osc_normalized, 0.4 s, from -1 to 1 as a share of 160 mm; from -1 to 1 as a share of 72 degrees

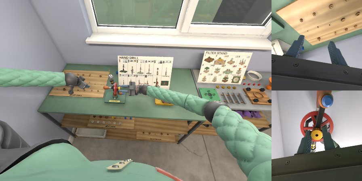R 689 299 144, -20 98 0, -89 -18 -42, 27. L 643 579 169, 55 10 -83, 31 90 32, 60. Base. Camera 138 27 895, 59 15 -79, 25 -97 0

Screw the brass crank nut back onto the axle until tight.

[0.003, 0.001, -0.001, -0.139, 0.649, 0.002, 1.00, 0.000, 0.000, 0.000, 0.000, 0.000, 0.000, -0.10, 0.000, 0.000, 0.000]
